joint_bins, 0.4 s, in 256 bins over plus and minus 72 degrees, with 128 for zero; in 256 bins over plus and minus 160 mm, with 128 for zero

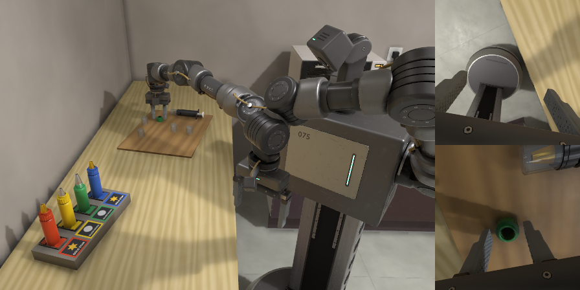R joints 51 108 -129 33 -33 65 19, -96 -904 34, 0 1 -100, -49 87 1, 45. L joints 138 -5 -105 105 -57 41 -154, 384 -45 213, 0 0 -100, 0 -100 0, 110. Torso joints 620. Base. Camera 938 256 742, -69 -53 -49, -62 79 1

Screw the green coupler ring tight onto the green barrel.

131 127 124 127 130 128 129 104 128 128 128 128 128 128 128 255 128 128 128 128
